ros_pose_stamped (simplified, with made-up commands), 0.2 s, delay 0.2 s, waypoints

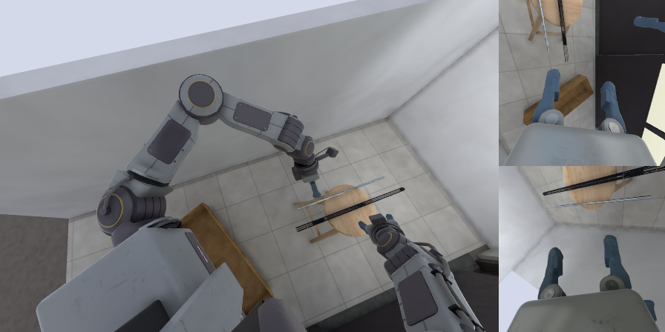R 518 -187 878, 55 2 -84, -79 33 -51, 62. L 453 20 881, 11 -58 -81, -58 -70 43, 62. Base. Camera 195 43 1426, 23 28 -93, 78 -63 0
right_pose: {position: {x: 0.5178, y: -0.1871, z: 0.8777}, orientation: {x: -0.557, y: 0.780, z: -0.158, w: 0.238}}
right_gripper: {position: 0.0620}
left_pose: {position: {x: 0.4528, y: 0.0196, z: 0.8812}, orientation: {x: 0.910, y: -0.273, z: 0.141, w: 0.278}}
left_gripper: {position: 0.0620}
base: {forward: 0.0000, left: 0.0000, turn_left: 0.000}

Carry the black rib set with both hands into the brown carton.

right_pose: {position: {x: 0.5571, y: -0.1873, z: 0.9050}, orientation: {x: -0.799, y: 0.539, z: -0.245, w: 0.110}}
left_pose: {position: {x: 0.4622, y: -0.0343, z: 0.9057}, orientation: {x: 0.922, y: -0.239, z: 0.113, w: 0.282}}
base: {forward: 0.0000, left: -0.0001, turn_left: 0.000}
